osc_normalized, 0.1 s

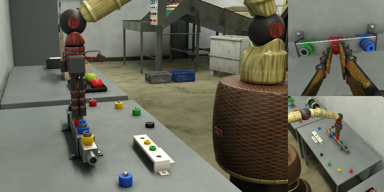R 711 9 933, -2 0 -100, 0 100 0, 17. Camera 788 1126 1242, -25 -94 -23, -97 26 0

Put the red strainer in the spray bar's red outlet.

[0.003, 0.000, -0.003, 0.000, 0.000, 0.000, 0.52]
